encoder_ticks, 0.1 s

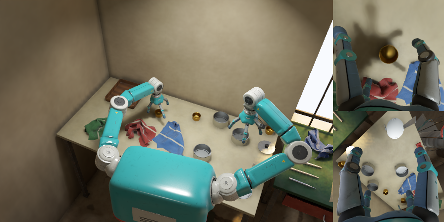R joints 109 82 -65 108 -58 110 147, 375 -306 340, 0 -1 -100, 0 100 -1, 126, tips 0 -73 123, 72 0 123, 0 72 123, -72 0 123. L joints 93 37 -88 49 -81 74 -18, 657 224 80, 15 -1 -99, 66 -75 11, 121, tips 0 67 124, 94 0 111, 0 -68 124, -96 0 109. Torso joints 334. Base. Camera -679 -217 1460, 68 20 -71, 28 -96 0
3287,2983,1310,3282,1387,3298,3726,126,0,-73,123,72,0,123,0,72,123,-72,0,123,3108,2466,1046,2609,1130,2893,1847,121,0,67,124,94,0,111,0,-68,124,-96,0,109,334,0,0,2048

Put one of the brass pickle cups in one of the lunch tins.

3287,2983,1310,3282,1387,3298,3726,126,0,-73,123,72,0,123,0,72,123,-72,0,123,3107,2470,1044,2617,1129,2888,1880,103,0,57,123,96,0,108,0,-58,123,-96,0,108,334,0,0,2048
